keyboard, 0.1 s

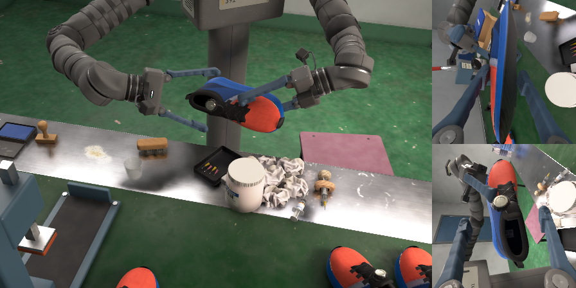R -1 627 868, 95 27 16, -19 91 -38, 124. L 97 641 862, -90 43 -1, 42 88 22, 50. Camera 956, 2 66 75, 100 -3 0

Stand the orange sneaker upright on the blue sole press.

R> d13 f4 w2 L> x9
